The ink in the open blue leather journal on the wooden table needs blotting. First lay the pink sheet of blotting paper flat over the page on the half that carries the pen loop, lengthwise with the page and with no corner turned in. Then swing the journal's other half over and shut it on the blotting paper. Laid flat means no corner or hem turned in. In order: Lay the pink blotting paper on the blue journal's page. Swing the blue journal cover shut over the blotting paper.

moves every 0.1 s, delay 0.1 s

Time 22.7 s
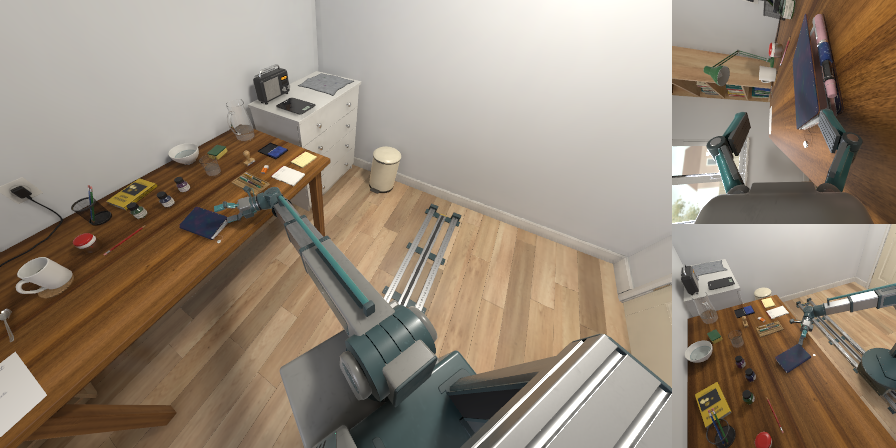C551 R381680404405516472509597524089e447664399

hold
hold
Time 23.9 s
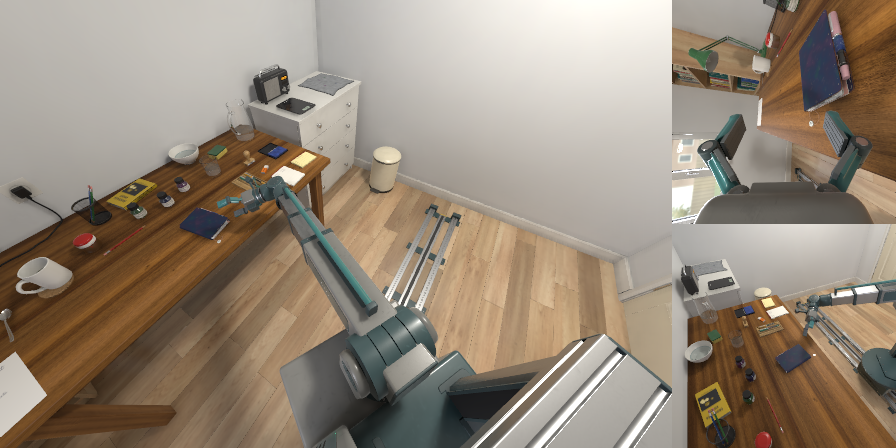C551 R390667400409530473517589541096e454649394

R506460498517496490500
R503470499513497492500
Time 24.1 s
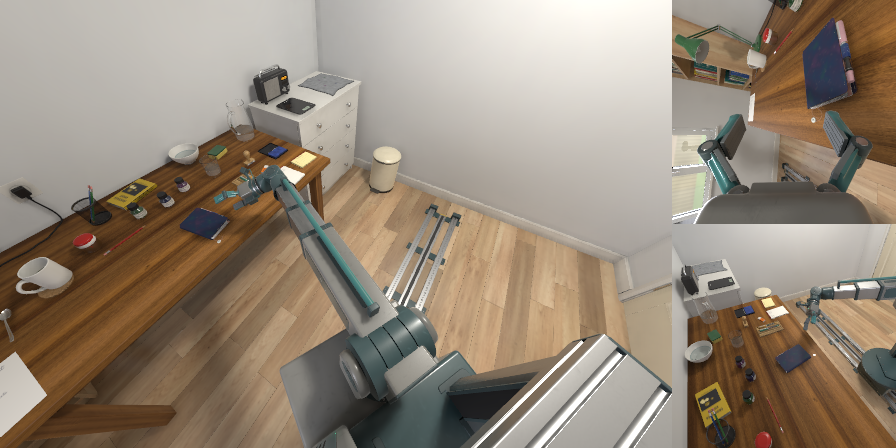C551 R392658400412539474521583552096e455637393

R501483499508498496500
R500492500
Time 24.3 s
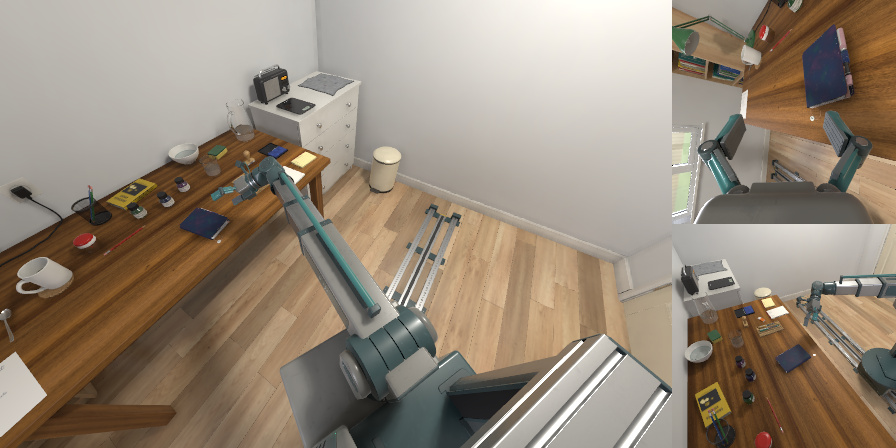C551 R393653400414545476524578558096e454629392

hold
R500500500500500500500
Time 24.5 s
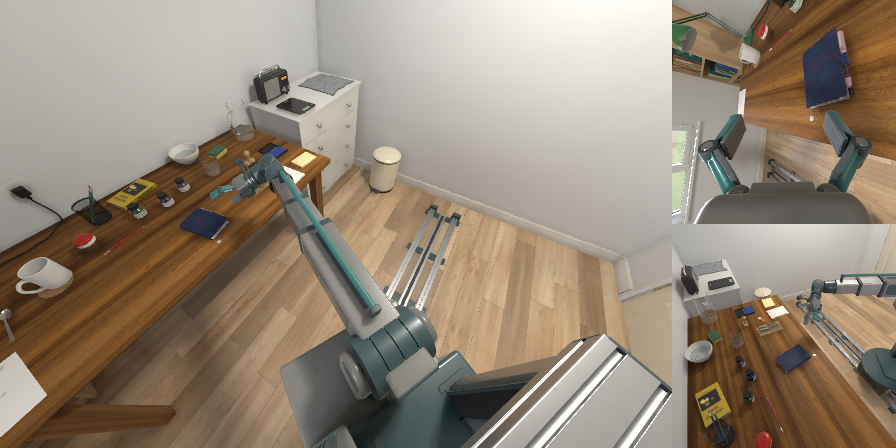C551 R393652400414546476524576560096e454626391

R500500500
hold
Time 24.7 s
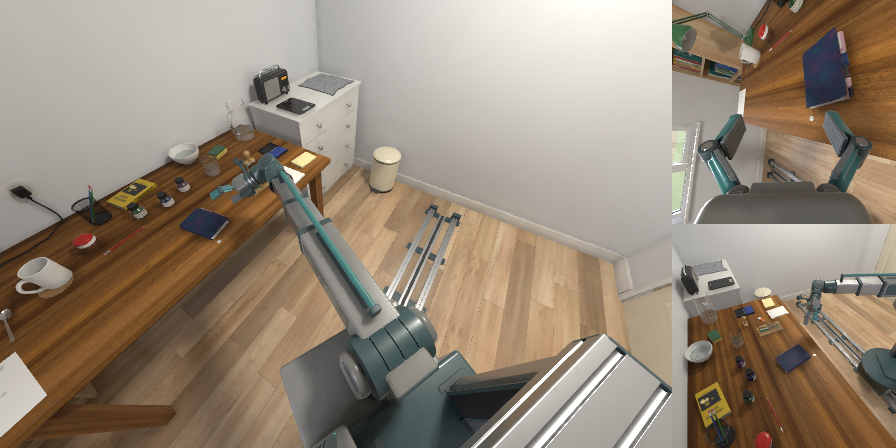C551 R393652400414546476524576560096e454626391

hold
hold
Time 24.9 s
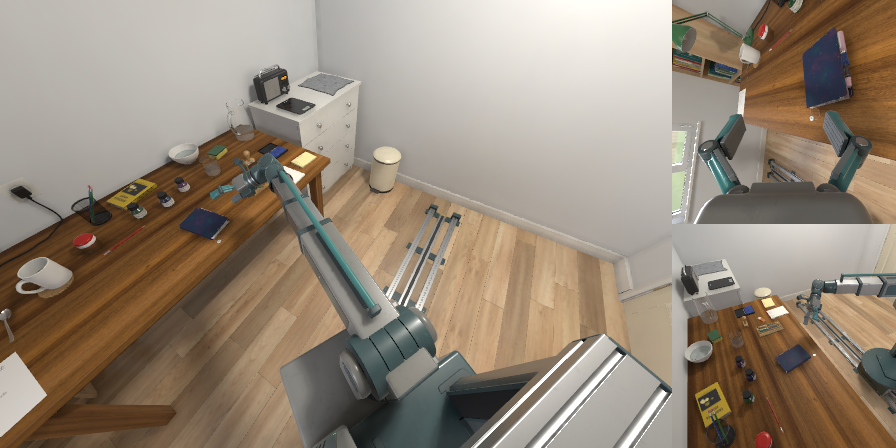C551 R393652400414546476525577560096e454626391

hold
hold
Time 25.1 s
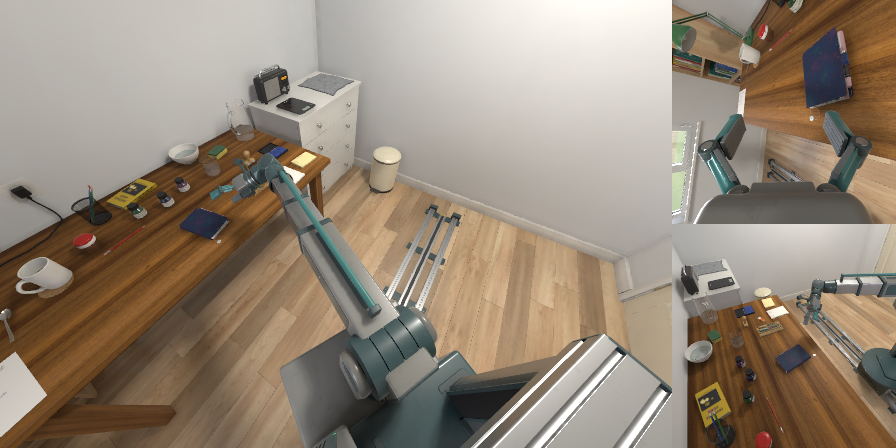C551 R393652400414546476525577559096e454626391

hold
hold
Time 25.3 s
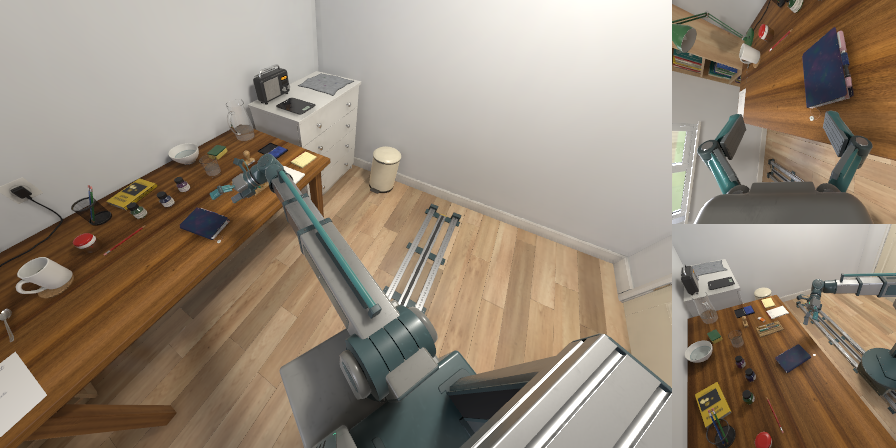C551 R393652400414546476525577559096e454626391

done
